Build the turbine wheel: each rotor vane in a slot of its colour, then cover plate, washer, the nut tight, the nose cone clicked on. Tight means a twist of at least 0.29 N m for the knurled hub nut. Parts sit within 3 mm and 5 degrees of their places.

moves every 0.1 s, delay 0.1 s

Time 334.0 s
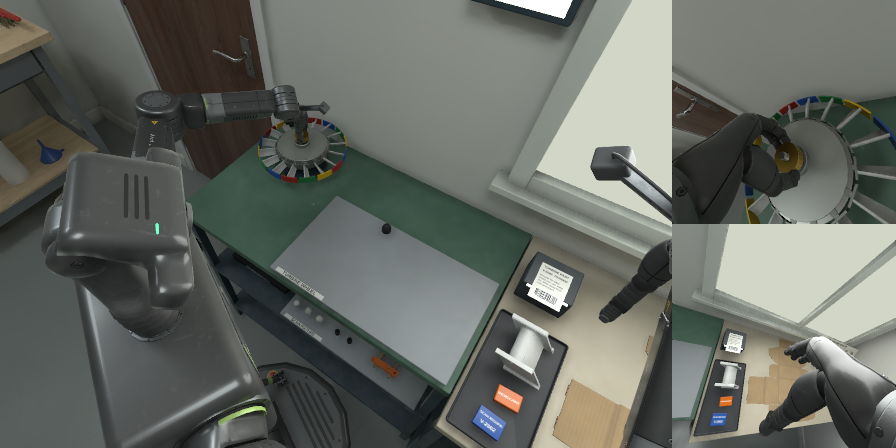C554 R587601298500600500587500550096t515488623i521606624m504606625r487607622l472604602e546605230 L469705486499600500484500401038t517479624i524426625m506426625r490459557l479459552e398641427

L500499498500542500500
L500499498500538500500
L500499498500536500500t496485497i500509499m501508498r499499499l500500499
L500499498500534500500t496486497
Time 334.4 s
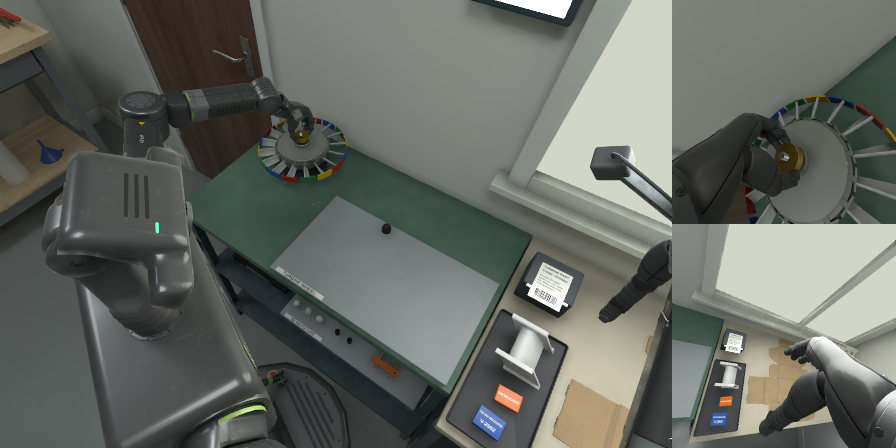C554 R587601298500600500587500550096t515488623i521606624m504606625r487607622l472604602e546605230 L469705486499600500432500427038t517479624i524426625m505426625r490458556l478458551e390640425

L500499498500534500500t496487497m501507498e507498503
L500499498500534499500t496488497i499507499
L500498498500528499500
L500499498500519499500t496489498i499506499m501506499
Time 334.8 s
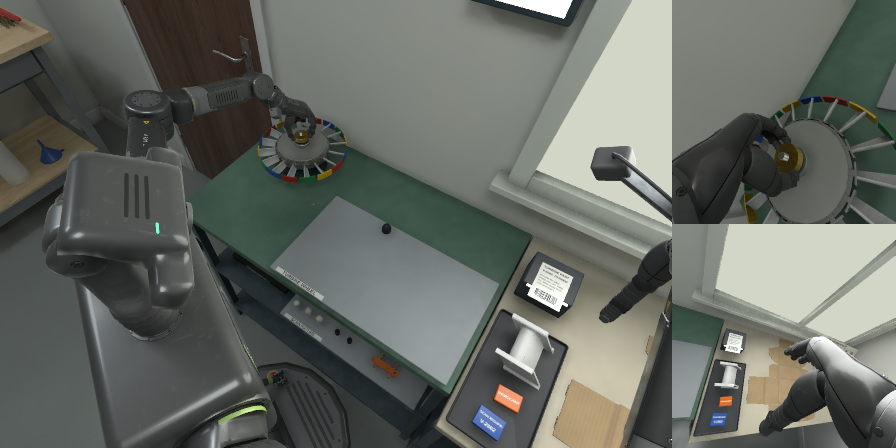C554 R587601298500600500587500550096t515488623i521606624m504606625r487607622l472604602e546605230 L469705486500600500406500466038t516480624i524426625m505426625r490457556l478458551e393640426

L500498498500510500500
Lt496488498
hold
hold
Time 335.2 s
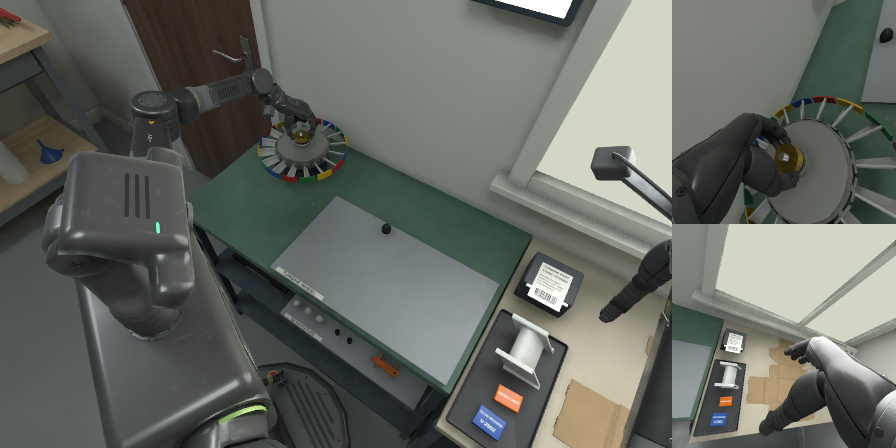C554 R587601298500600500587500550096t515488623i521606624m504606625r487607622l472604602e546605230 L470705486500600500402500478038t515480624i524426625m505426626r490457556l478458551e396641426

L500499498500501500500t499494499i499503500m501503499
Lt501500500i500501500m500501500
L500499498500495500500t500501500i500499500m500499500
L499499499500486501500t500501500i500498500m500498500
L499499499500476501500t500502500i500497500m500498500
